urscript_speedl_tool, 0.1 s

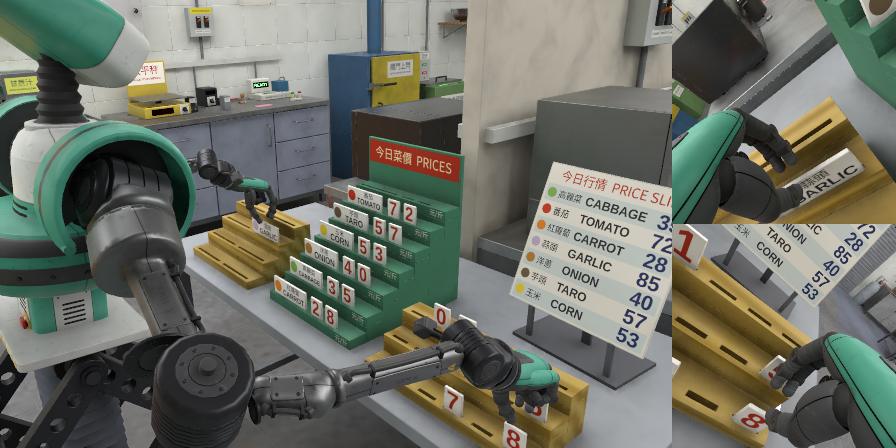R 257 562 697, 16 98 13, 77 -20 61, 18, tips 15 30 125, 24 63 125, 7 64 125, -10 40 66, -21 39 60. L -209 508 1442, 16 98 13, -76 21 -61, 18, tips 15 -30 125, 23 -63 126, 7 -64 126, -10 -40 66, -21 -39 59. Base. Camera 662, -1 35 94, 100 3 0

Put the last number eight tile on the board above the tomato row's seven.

speedl(in_tool([-0.006, -0.005, 0.022, 0.00, 0.00, 0.00]), a=5) # right
rq_move(207) # right
set_thumb([0.000, 0.000, 0.000]) # right
set_index([0.000, 0.000, 0.000]) # right
set_middle([0.000, 0.000, 0.000]) # right
set_ring([0.000, 0.000, 0.000]) # right
set_little([0.000, 0.000, 0.000]) # right
speedl(in_tool([0.000, 0.000, 0.000, 0.00, 0.00, 0.00]), a=5) # left
rq_move(206) # left
set_thumb([0.000, 0.000, 0.000]) # left
set_index([0.000, 0.000, 0.000]) # left
set_middle([0.000, 0.000, 0.000]) # left
set_ring([0.000, 0.000, 0.000]) # left
set_little([0.000, 0.000, 0.000]) # left
set_base([0.000, 0.000, 0.00])
